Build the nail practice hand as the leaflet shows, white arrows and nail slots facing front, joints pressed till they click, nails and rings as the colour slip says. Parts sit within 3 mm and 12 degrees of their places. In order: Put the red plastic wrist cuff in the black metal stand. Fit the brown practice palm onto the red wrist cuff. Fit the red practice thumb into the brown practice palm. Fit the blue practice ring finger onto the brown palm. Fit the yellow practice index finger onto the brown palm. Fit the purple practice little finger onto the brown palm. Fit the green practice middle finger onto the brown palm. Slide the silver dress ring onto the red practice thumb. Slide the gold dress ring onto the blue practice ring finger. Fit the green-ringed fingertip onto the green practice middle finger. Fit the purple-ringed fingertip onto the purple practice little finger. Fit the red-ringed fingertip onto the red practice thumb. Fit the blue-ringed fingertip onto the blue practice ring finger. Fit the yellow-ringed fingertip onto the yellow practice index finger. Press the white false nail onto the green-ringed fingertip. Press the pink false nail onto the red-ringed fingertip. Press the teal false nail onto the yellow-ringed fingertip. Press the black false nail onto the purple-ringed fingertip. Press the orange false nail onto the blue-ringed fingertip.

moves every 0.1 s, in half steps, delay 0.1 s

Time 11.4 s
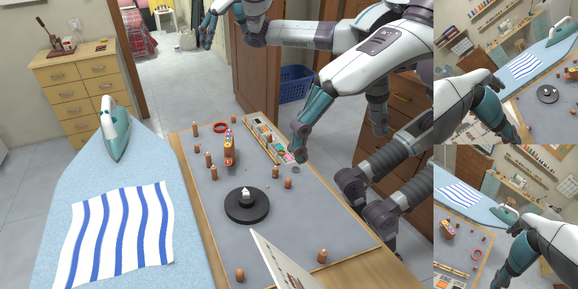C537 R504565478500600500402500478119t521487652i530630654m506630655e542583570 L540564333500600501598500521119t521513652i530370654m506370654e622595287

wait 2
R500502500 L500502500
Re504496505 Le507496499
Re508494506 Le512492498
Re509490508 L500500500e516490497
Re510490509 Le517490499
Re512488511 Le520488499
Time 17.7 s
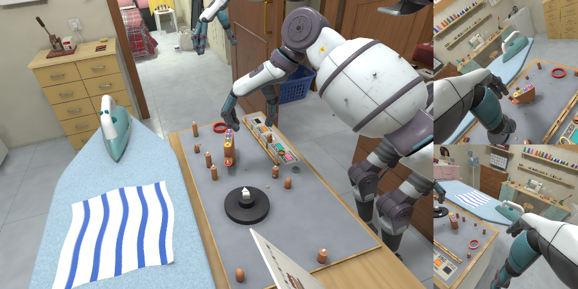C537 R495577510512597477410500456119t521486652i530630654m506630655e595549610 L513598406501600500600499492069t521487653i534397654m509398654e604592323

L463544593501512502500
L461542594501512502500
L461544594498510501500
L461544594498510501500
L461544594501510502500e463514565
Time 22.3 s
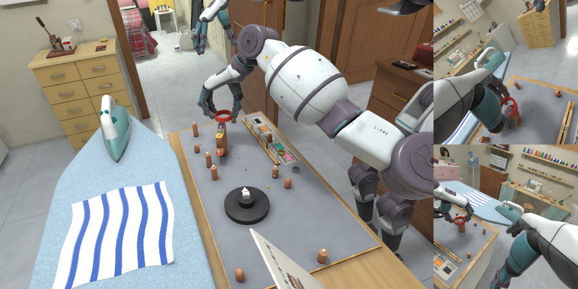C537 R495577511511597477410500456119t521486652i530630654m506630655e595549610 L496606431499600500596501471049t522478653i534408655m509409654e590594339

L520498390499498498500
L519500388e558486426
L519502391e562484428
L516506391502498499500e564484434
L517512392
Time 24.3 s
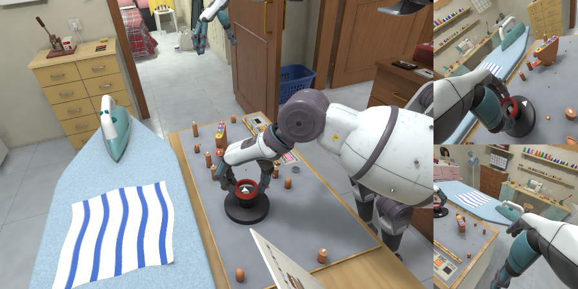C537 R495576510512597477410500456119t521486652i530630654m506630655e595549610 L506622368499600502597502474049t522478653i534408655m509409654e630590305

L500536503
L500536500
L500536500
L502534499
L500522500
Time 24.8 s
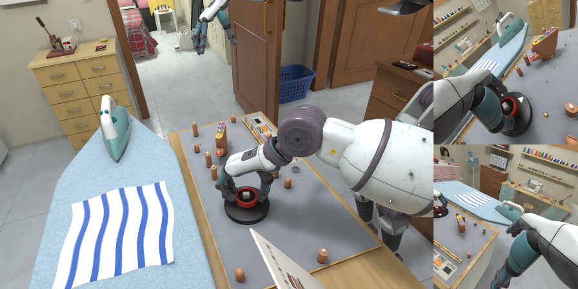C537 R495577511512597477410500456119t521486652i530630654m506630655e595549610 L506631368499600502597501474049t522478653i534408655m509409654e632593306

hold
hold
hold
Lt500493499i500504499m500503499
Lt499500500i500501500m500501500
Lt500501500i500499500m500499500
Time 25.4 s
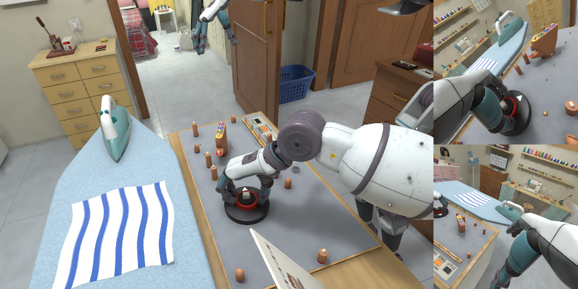C537 R495577511512597477410500456119t521486652i530630654m506630655e595549610 L506632368499600502597502474050t521479653i534408655m509408654e632593306

hold
Lt501500500i500499500m500499500
Lt500501500i500498500m500499500
Lt500504500i500494500m500494500
Lt500508500i500491500m500490500
Lt500506500
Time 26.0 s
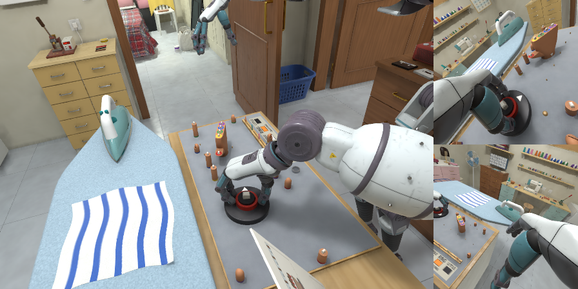C537 R495577511512597477410500456119t521486652i530630654m506630655e595549610 L506632368499600502597502474062t521484653i534401655m509401655e632593306

hold
hold
hold
L500488500
L500470500
L497448513
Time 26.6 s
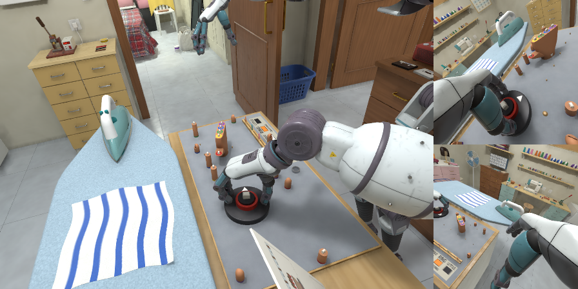C537 R495577510512597477410500456119t521486652i530630654m506630655e595549610 L506629368499600502597502474069t521487653i534397655m509397654e632593306

L493434535502498499500
L489432561502494499500
L484444581499492498500
L480454595497492500500
L480456598500490500500e423504545
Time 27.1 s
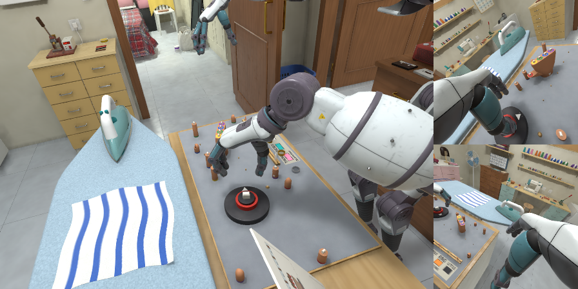C537 R495577511512597477410500456119t521486652i530630654m506630655e595549610 L503614384499600502598501479070t521487653i534397655m509397654e619592312

L481460599500490500500
L481466599499490498500
L481478602499492498500
L481494599497492500500
L485514580498494501500
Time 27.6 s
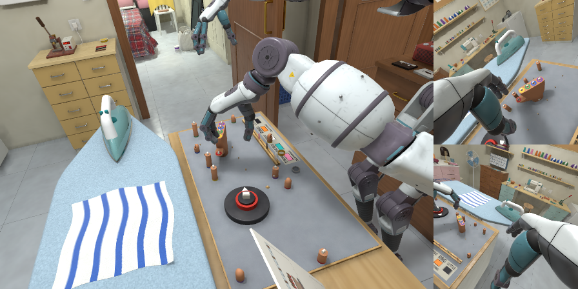C537 R495576511512597477410500456119t521486652i530630654m506630655e595549610 L499608409500600501599500487070t521487653i534397655m509397654e601594327

L492530543500496500500
L497532513500498500500
L500518500
hold
hold
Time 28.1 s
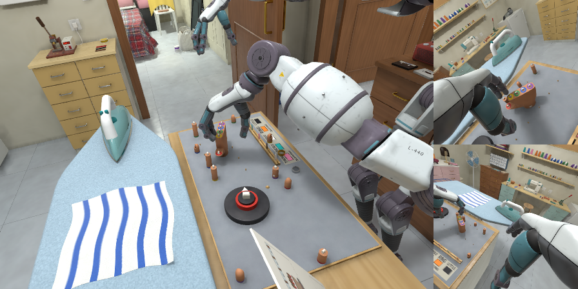C537 R495576510511597477410500456119t521486652i530630654m506630655e595549610 L498613415500600501599500489070t521487653i534397655m509397654e599597332

hold
hold
L500484500
L498468504e486482499
L488462523500502500500e472478513
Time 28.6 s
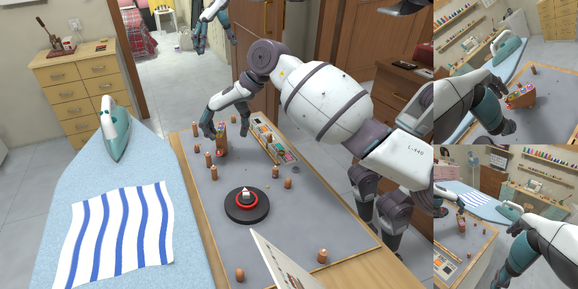C537 R495576510512597477410500456119t521486652i530630654m506630655e595549610 L498610415500600501599500489070t521487653i534397655m509397654e598596332

L479472543500504500500
L472496560500506500500
L473520559500506500500
L482534538500504500500
L493532514
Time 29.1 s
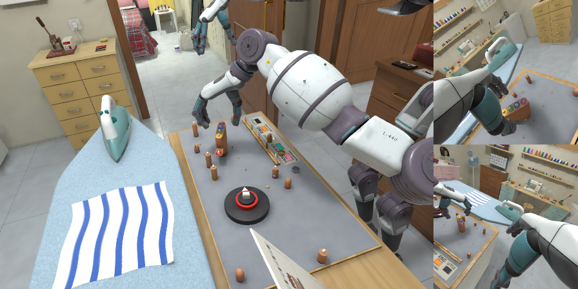C537 R495577511512597477410500456119t521486652i530630654m506630655e595549610 L492610427500600500599500485070t521487653i534397655m509397654e590596341

L500520500
L502508499
hold
hold
hold
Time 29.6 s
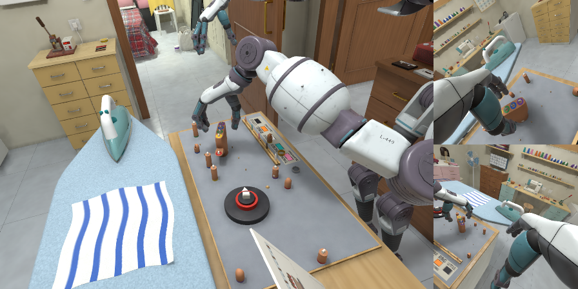C537 R495577511511597477410500456119t521486652i530630654m506630655e595549610 L492612428500600501599500485070t521487653i534397655m509397654e591597341

hold
L502512499
L501524502499502498500
L501532502
L500526500t500496500i500502500m500502500
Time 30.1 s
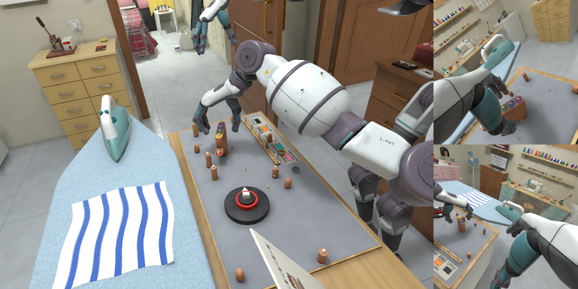C537 R495577510512597477410500456119t521486652i530630654m506630655e595549610 L492616428501600500599499484070t521487653i534397655m509397654e592598341

L500518500t500493500i500505500m500505500
Lt500493500
L500500500i500505500m500505500
Lt500497500i500505500m500505500
Lt500497500i500505500m500505500
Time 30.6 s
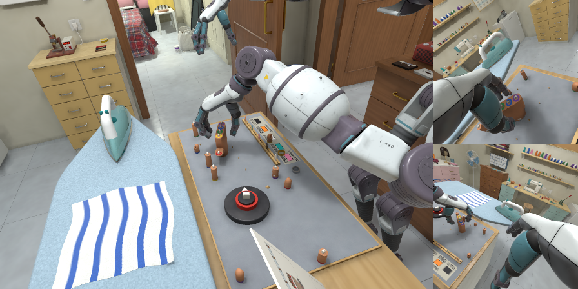C537 R495576511511597477410500456119t521486652i530630654m506630655e595549610 L492619428501600500599499484055t522480653i534404655m509404654e593599341

Lt500497500i500505500m500505500
Lt500496500i500505500m500505500
Lt500496500i500505500m500505500
Lt500496500i500505500m500505500
Lt500496500i500505500m500505500
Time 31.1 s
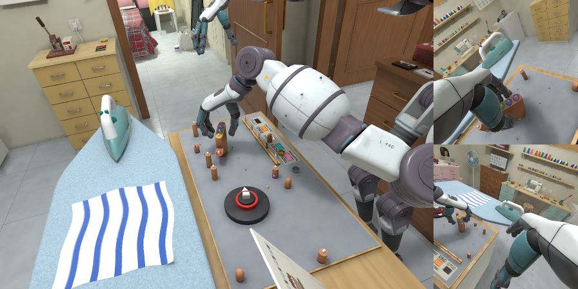C537 R495577511512597477410500456119t521486652i530630654m506630655e595549610 L492619428501600500599499484042t522474653i534412655m509412654e593599341

Lt500496500i500506500m500505500
Lt500496500i500505500m500505500
Lt500496500i500506500m500505500
Lt500496500i500506500m500505500
Lt500496500i500506500m500505500
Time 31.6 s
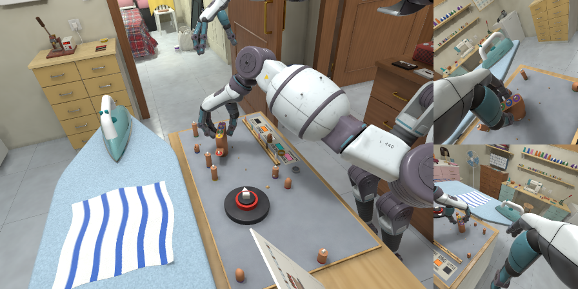C537 R495577511512597477410500456119t521486652i530630654m506630655e595549610 L492619428501600500599500484028t522469653i534420655m509420655e593599341

Lt499495500i499500500m501505500
Lt499500500m500505500
Lt500490498i499507498m500504498
Lt502479494i499513496m499509495
L500498500t503470490i498516495m499512493
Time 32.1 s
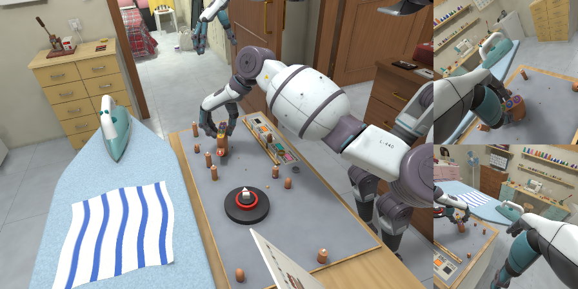C537 R495577511512597477410500456119t521486652i530630654m506630655e595549610 L492619428501600500599499484022t522466653i534423654m509423654e593599341

L500486500
L500468497500498500500i498515495m499513494e491482495
L504452486498488501500e488478492
L509442470498474501500e490480491
L517454445500452500500e501492489
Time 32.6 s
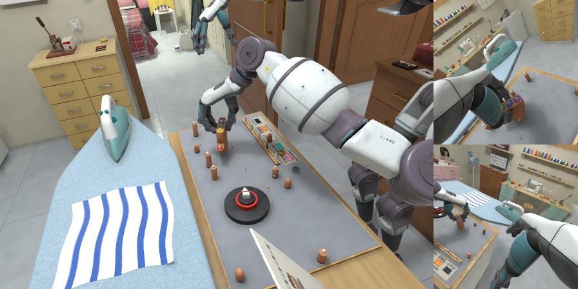C537 R495577511512597477410500456119t521486652i530630654m506630655e595549610 L493611425500600500600500492021t522465653i534423654m509423654e591596340

L520468421500436500500e507498489
L524480410500426500500e511504491
L523482408499424498500e506504498
L524482410497424500500e500500503
L522482414496426498500e494482492
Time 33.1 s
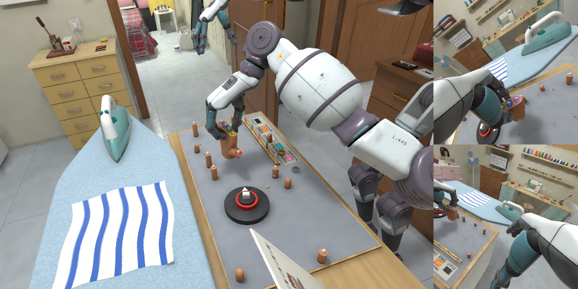C537 R495576510511597477410500456119t521486652i530630654m506630655e595549610 L498604403499600501586500552021t522465653i534423654m509423654e593597338

L519486432496438498500e483426454
L512486446497452500500e477374425
L512490449499460498500e480358423
L513488450500460497500e484366440
L514486444500454497500e486360452
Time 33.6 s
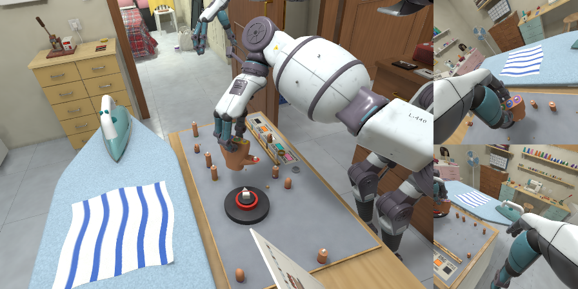C537 R495577510512597477410500456119t521486652i530630654m506630655e595549610 L502602388499600500555500583021t522465653i534423654m509423654e590571323

L514484436499448498500e490356459
L517484426500440497500e494362468
L522486420500434497500e499374477
L518494428502442499500e501400486
L511518454499464498500e501438494
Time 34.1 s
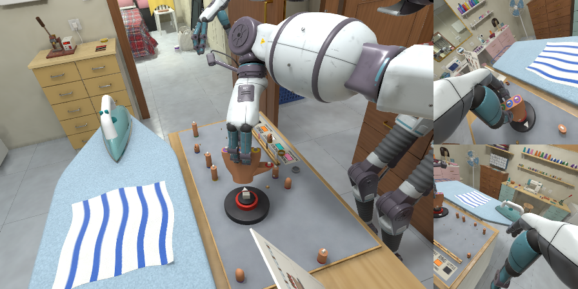C537 R495576511512597477410500456119t521486652i530630654m506630655e595549610 L506599370499600500508500600021t522465653i534423654m509423654e589540316

L505528481500484497500e497472500
L502518496e495488504
L500504500500498500500
hold
L502500499
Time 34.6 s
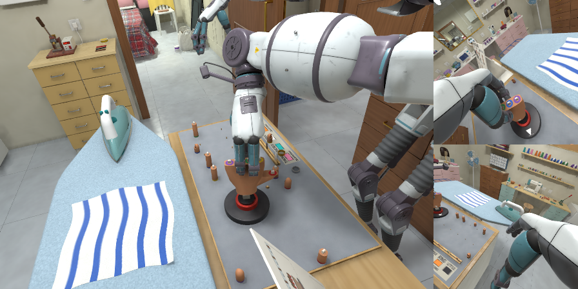C537 R495577511512597477410500456119t521486652i530630654m506630655e595549610 L507603368500600500500500600021t522465653i534423654m509423654e588536316

hold
hold
hold
hold
L502500496504500502500e506492495
L502502493507500505500e513486487
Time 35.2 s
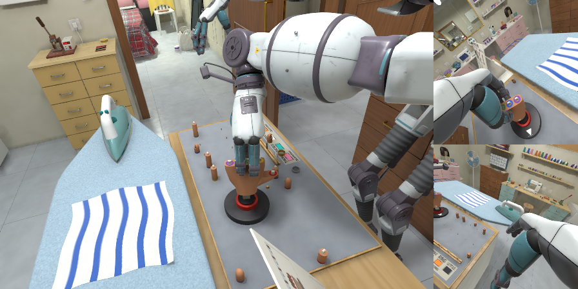C537 R495577511512597477410500456119t521486652i530630654m506630655e595549610 L507604368500600501500499600021t522465653i534423654m509423654e589536316

L501506494e509484490
L502512499e502486499
L498510501t504472491i497516495m500513495e500484500
L498512501502500499500e498484501
L501514502e497486503
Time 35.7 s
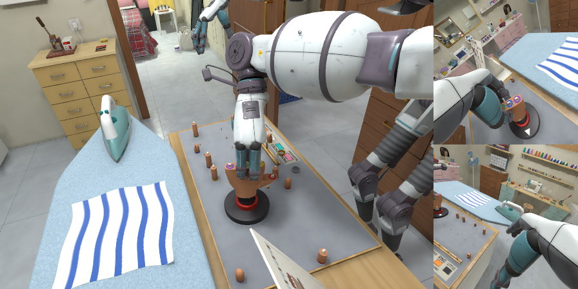C537 R495577511512597477410500456119t521486652i530630654m506630655e595549610 L507607367499600503500497600021t522465653i533423655m509423654e589532315

L500506500e497482505
L500506500e500490500
L500504500e500498500
hold
hold
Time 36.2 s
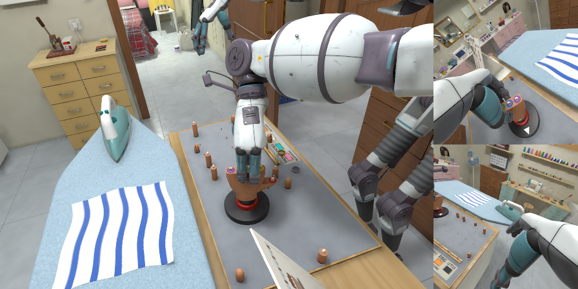C537 R495576510511597477410500456119t521486652i530630654m506630655e595549610 L507608367498600503500497600021t522465653i533423655m510423654e589530315

hold
hold
L501498502
hold
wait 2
L500504503
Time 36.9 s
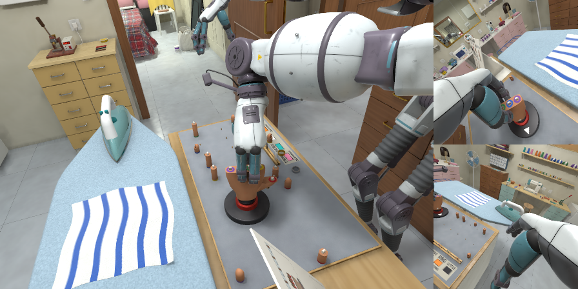C537 R495577510512597477410500456119t521486652i530630654m506630655e595549610 L507608367499600503500497600021t522465653i533423655m510423654e589530315

L500508503
L500510500
L500510500
L500510500500502500500
L501510502
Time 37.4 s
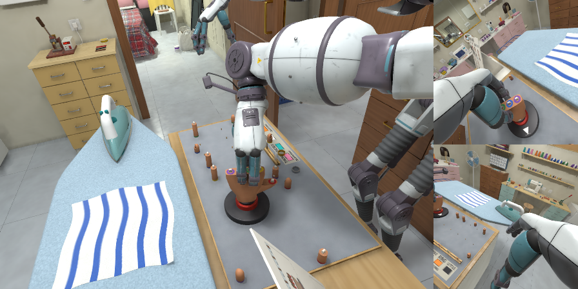C537 R495576510511597477410500456119t521486652i530630654m506630655e595549610 L507610367498600503501497600021t522465653i533423655m510423654e589531315

L501510502
hold
L501502502
L501494502
hold
Lt503479494i498513496m499510496
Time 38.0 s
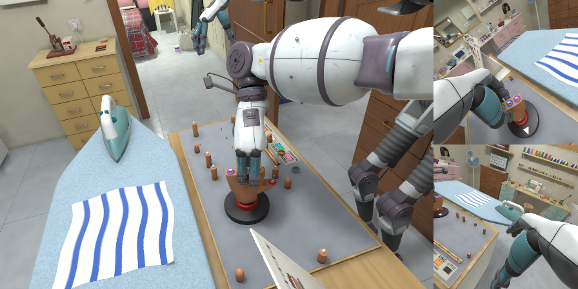C537 R495577510512597477410500456119t521486652i530630654m506630655e595549610 L507610367499600503501497600021t522465653i533423655m510423654e589531315

Lt501493499i499504499m500503499
Lt500501500i500499500m500499500
hold
Lt500501500
Li500500499m500500499
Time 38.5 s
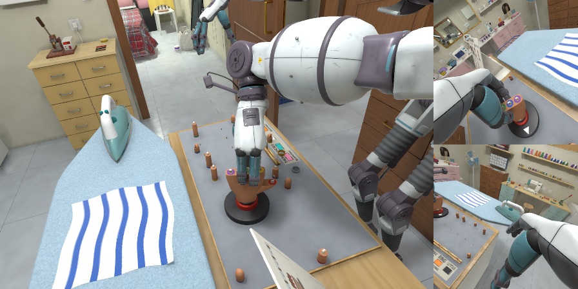C537 R495576510511597477410500456119t521486652i530630654m506630655e595549610 L507609367499600503501497600025t523467653i533421655m510421655e589531315

Lt500503499i500498499m500498499
Lt500506499i500492499m500492499
Lt499508500i500488500m499489500
Lt499507500m499490500
hold
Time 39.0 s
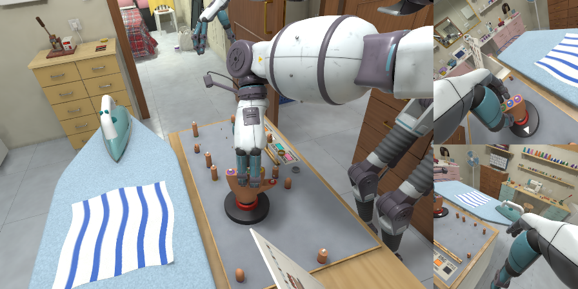C537 R495577511512597477410500456119t521486652i530630654m506630655e595549610 L507609367499600503501497600044t522474653i534410654m509410654e589531315

Lt500501500i500499500m500498500
hold
hold
L500476500e497468505
L500454500e500444503
L498438501e501438504
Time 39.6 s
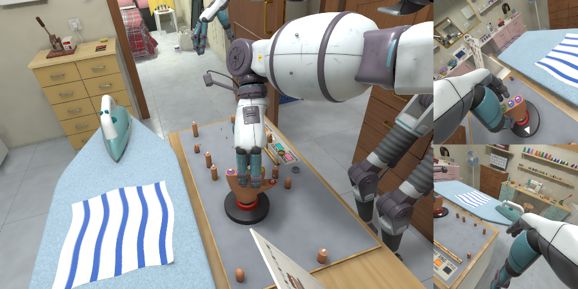C537 R495576510511597477410500456119t521486652i530630654m506630655e595549610 L507605367498600503501497600046t522475653i534409655m509408654e589525315

L501450502e501452504
L497462500e501464504
hold
hold
hold
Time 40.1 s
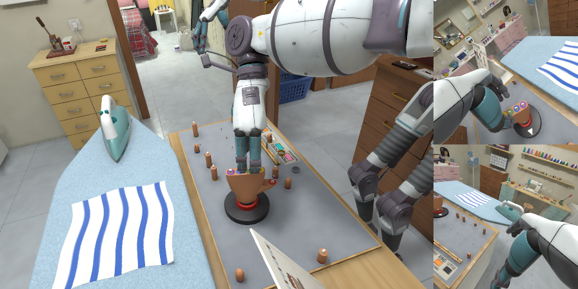C537 R495577511512597477410500456119t521486652i530630654m506630655e595549610 L507598367499600503501497600046t522475653i534409655m509408654e589518316

hold
Lt499504501i499494501m499505498
Lt499516502i496482502m498523485
Lt500526501i494475501m498532465
Lt501529499i493471498m500529448
Lt501524497i493481497
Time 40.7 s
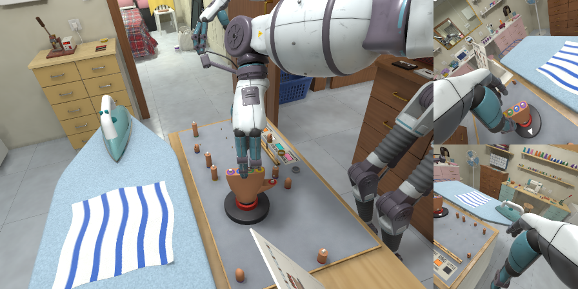C537 R495576511511597477410500456119t521486652i530630654m506630655e595549610 L507598367499600503501497600063t521495655i529386656m507438627e589518316

Li494489497
Lm501501493
Lm501500495
L502500499500502500500t499499500i499502500
L509494492499514498500t500495501i500505501
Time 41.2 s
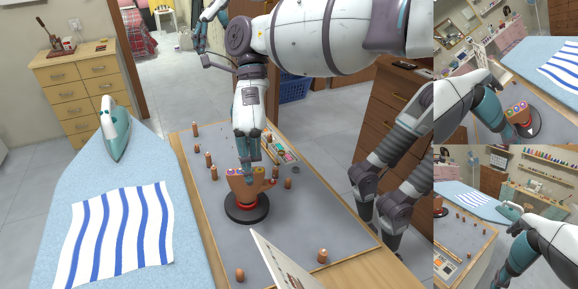C537 R495577511512597477410500456119t521486652i530630654m506630655e595549610 L507598367499600503501497600084t522514652i522372653m509446594e590518316

L517488480499528496500t500492501i500507501
L530492467499548496500t500490501i500506500
L541506456498564494500t500490500i500506498e580488439
L547520450495574494500t499490500e596496431
L546526449495578494500t500489500e606504430
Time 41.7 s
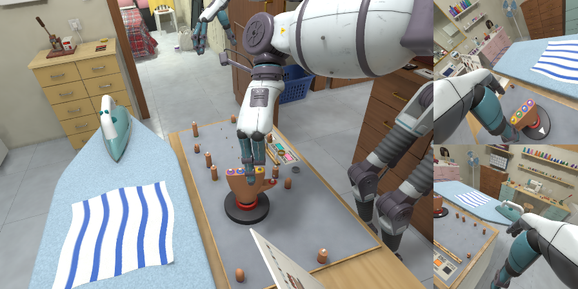C537 R495577511512597477410500456119t521486652i530630654m506630655e595549610 L514597360504600500538498592063t522500653i522389657m509446593e605516304

L547534450495578494500t500489500i500502499e613514432
L547538450495578497500t500489500i499506500e621518436
L549542449493578498500t500489500i500510500
L550544448494578499500t500489500i500511500
L550544448494578499500t500490500i500511500
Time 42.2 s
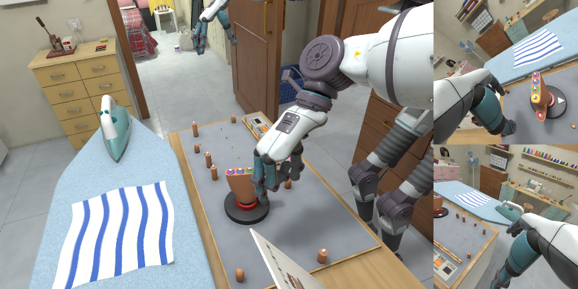C537 R495577511511597477410500456119t521486652i530630654m506630655e595548610 L525606346505599490588500547042t521484653i521397654m509446593e634521288

L549542449494576502500t500491500i500511500
L547542450494574502500t500492500i501511500e620524473
L547540450494572502500t500502500i500501500e610520482
L543538454497566503500t500493499i501509499m500500498e592518489
L536534459497560503500t500501500i500501500m500500499
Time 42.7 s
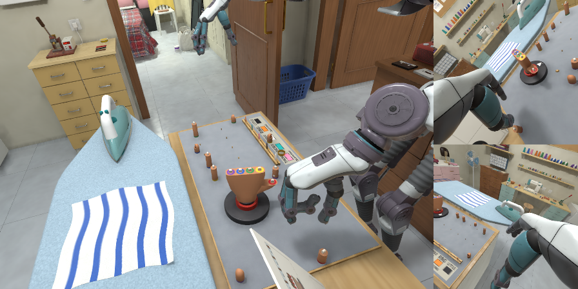C537 R495577511511597477410500456119t521486652i530630654m506630655e595549610 L537616333495598482598501483026t521475653i522409654m509446593e662527282

L533540465497552503500t500497500i500504500
L521542475500534503500t500498500i500501500
L511544485501516502500t501486497i502513497m500500498e508518501
L503530495t500499500i500500501m500500501e500514500
Lt500499500i500500501e500506500
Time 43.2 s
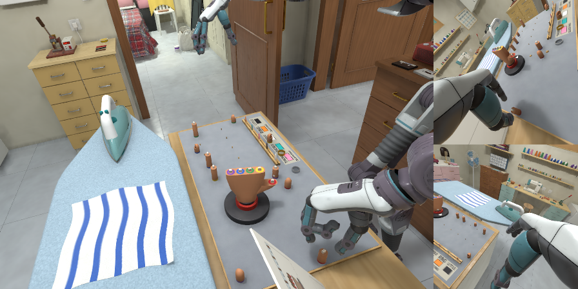C537 R495576510511597477410500456119t521486652i530630654m506630655e595549610 L542626327488598483588503453011t522465652i523420653m509446591e669531281

L498500501500500500500t501492499i501507499m500500498
Lt500502501i500499500m500499500
L500504500
L503516497i499493501e498512501
L503526497e500516500
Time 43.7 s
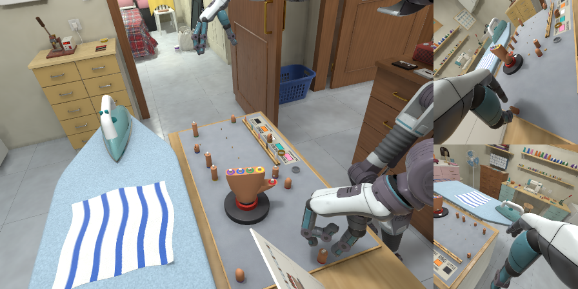C537 R495576511511597477410500456119t521486652i530630654m506630655e595549610 L542627327488598483588503453016t522467653i523416654m509445592e668532281

L503532497e496518501
L500526500e494506499
L500516500e493502501
hold
L500500500
